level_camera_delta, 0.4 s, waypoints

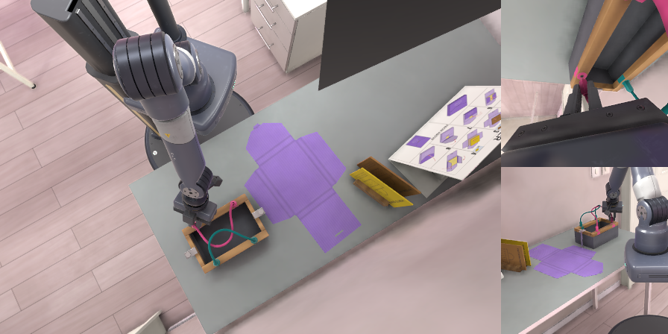R -173 1011 3, -15 87 -46, 92 -4 -38, 14. Camera 1142, -1 99 17, 100 1 0

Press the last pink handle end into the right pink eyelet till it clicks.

R500517500501500499486
